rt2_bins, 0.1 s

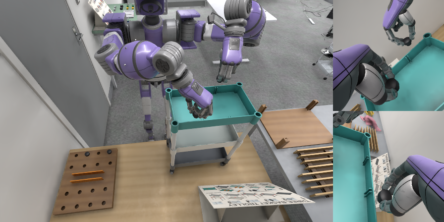R 569 117 542, 0 0 -100, 52 86 0, 19, tips 14 29 124, 24 63 126, 7 63 125, -10 43 56. L 446 234 594, 0 0 -100, -98 21 0, 19, tips 15 -30 124, 23 -64 125, 5 -63 125, -10 -43 56. Base. Camera 914 -30 989, -63 7 -77, 12 99 0

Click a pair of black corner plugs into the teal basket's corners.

0 127 120 128 128 127 129 244 128 128 128 128 128 128 128 128 128 128 128 128 139 141 123 128 129 125 245 128 128 128 128 128 128 128 128 128 128 128 128 128 128 128
